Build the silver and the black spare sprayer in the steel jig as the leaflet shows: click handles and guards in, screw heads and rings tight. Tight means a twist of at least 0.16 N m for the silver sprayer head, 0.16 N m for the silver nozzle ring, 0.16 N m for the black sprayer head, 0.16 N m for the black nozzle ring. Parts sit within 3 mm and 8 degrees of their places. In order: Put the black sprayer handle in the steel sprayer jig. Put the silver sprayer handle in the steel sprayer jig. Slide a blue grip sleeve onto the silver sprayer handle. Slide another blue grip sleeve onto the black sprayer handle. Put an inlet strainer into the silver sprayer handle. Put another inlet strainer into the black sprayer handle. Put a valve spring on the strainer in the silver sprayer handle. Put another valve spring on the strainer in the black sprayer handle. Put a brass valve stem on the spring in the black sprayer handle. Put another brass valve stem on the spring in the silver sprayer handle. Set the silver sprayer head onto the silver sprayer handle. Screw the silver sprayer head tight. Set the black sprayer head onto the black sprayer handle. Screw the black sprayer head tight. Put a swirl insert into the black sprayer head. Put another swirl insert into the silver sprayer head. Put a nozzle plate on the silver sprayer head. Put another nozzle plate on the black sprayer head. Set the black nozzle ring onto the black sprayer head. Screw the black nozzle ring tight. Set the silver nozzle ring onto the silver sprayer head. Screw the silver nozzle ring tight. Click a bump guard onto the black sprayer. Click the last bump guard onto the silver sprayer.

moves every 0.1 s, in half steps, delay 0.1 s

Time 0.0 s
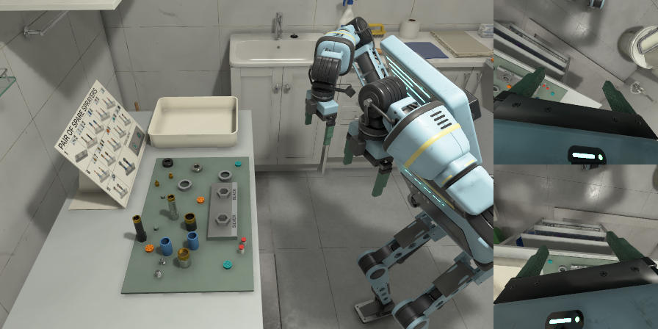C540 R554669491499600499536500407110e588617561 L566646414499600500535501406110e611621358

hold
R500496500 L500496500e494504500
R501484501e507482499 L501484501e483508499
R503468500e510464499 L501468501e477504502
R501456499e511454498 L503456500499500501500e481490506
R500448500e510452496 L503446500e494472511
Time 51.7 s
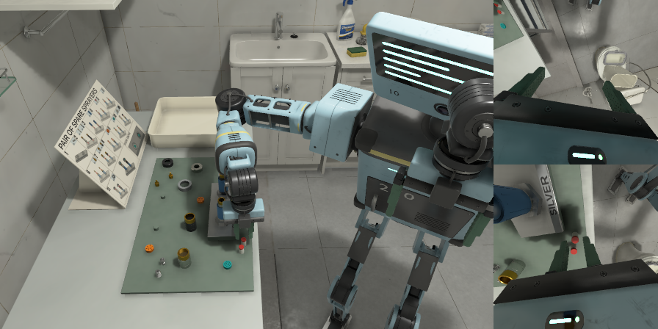C540 R496714424501600498599499510035e486651501 L572616351499600500585501448110e639598336

R501506501500498503500
R500504500
R500504500500500500500
R500510500
R501518501
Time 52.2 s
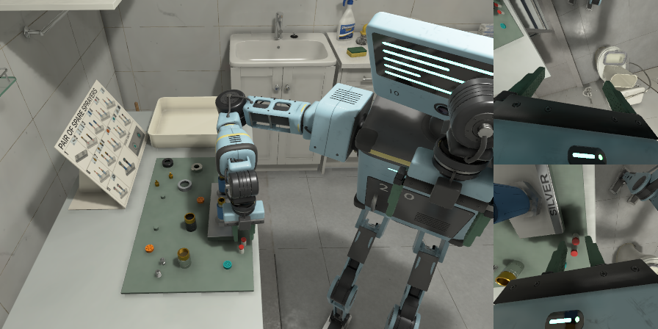C540 R496716424500600498599500512035e486652501 L572616351499600500585501448110e639598336

R500520500
R500516500
R500510500
hold
hold
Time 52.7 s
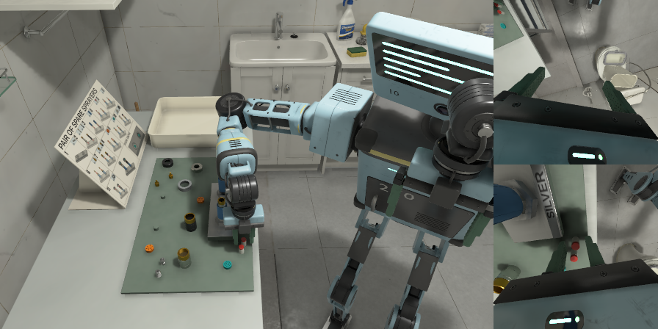C540 R496720424500600498599500512035e486655501 L572616351499600500585501448110e639598336

R500500500500500500476
hold
hold
hold
hold
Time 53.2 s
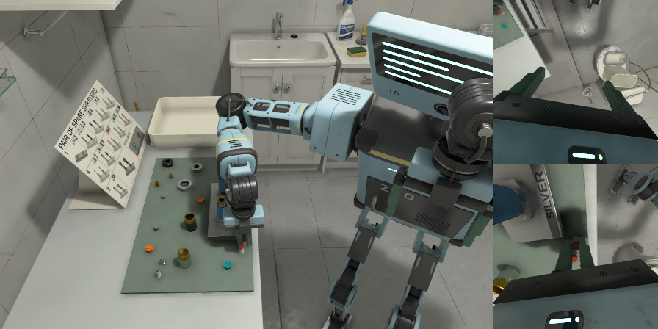C540 R496720424500600498599500512014e487655501 L572616351499600500585501448110e639598336

R500500500500500500497
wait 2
R499488501500506500500
R499476501500512500500
R497468503500516500500
R494462505500518500500
R488450511500526500500
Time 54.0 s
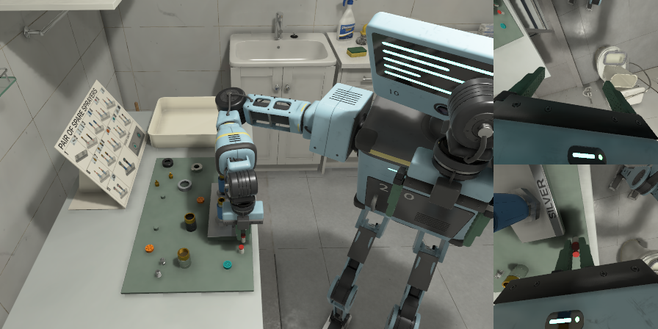C540 R496716424500600498600500504014e486650501 L572617351499600500585501448110e639598336

R482438516500532500500e511372503
R478436523500536500500e525374510
R475438529500536500500e535396517
R470440536500538500500
R467444538499538499500
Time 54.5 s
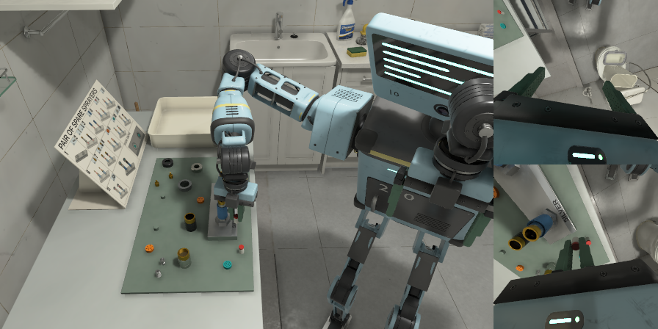C540 R491699430500600498596499472014e491621503 L572616351499600500585501448110e639598337

R464448541499538499500
R463454542500536500500
R469470540501530499500
R476486530501522499500
R484500518501514501500
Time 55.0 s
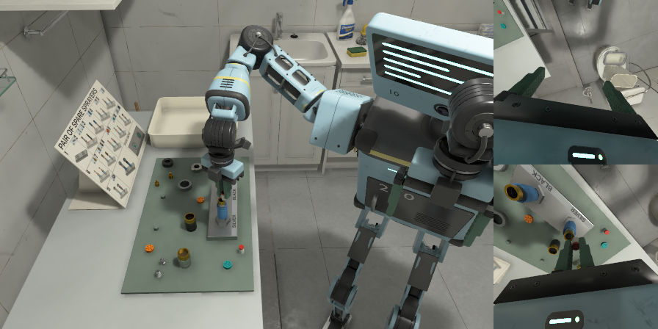C540 R482688441501600498582498443014e502606511 L572616351499600500585501448110e639598337

R490508509501508501500
R496506504500504500500
hold
hold
hold
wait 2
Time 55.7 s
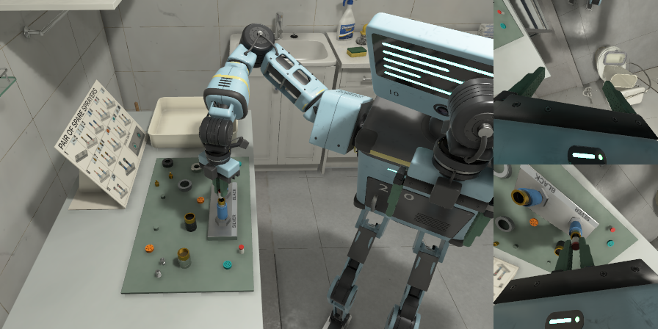C540 R480689443500600498579498438014e504605511 L572616351499600500585501448110e639598337

hold
R501510501
R501518501499500499500
R500516500
R499508499
R499504499
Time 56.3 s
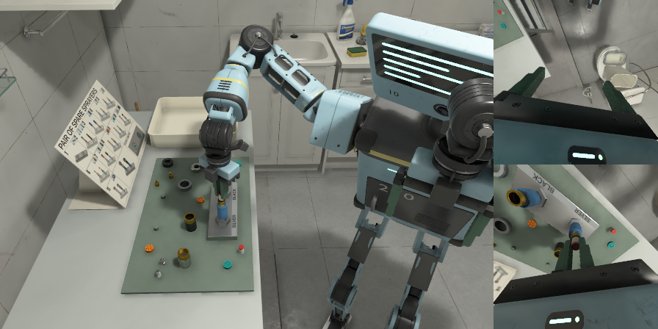C540 R480692443501600497579498438014e503606511 L572616351499600500585501448110e639598337

hold
R501500499
R504502502
R503502503
R498500504
R499502501
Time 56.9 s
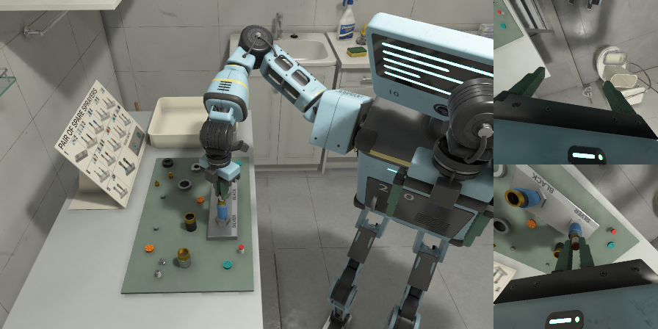C540 R480692443501600497579498438014e503606511 L572616351499600500585501448110e639598337

R500504500
hold
hold
hold
R500506500
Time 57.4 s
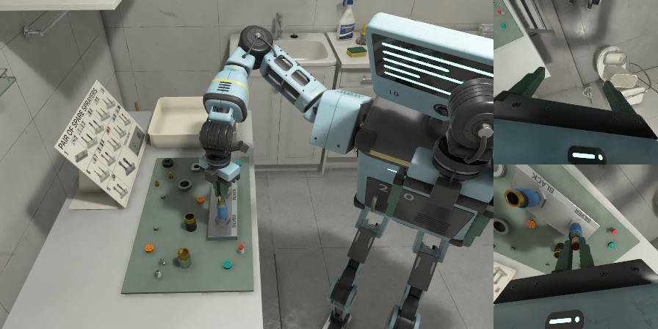C540 R480693443501600497579497438014e503607511 L572617351499600500585501448110e639598337

R500512500
R500514500
R500510500
R500506500
hold
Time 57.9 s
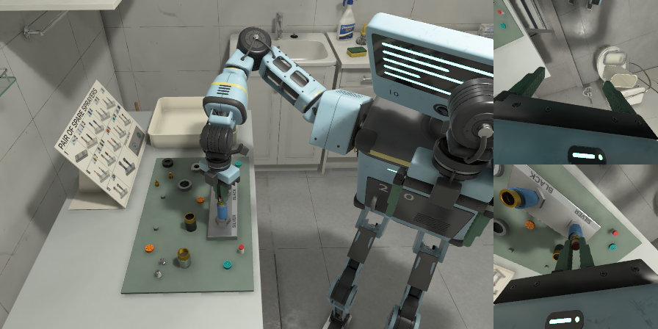C540 R480695443501600497579497438014e502608511 L572617351499600500585501448110e639598337

hold
hold
R500498500500500500522
hold
R500500500
hold
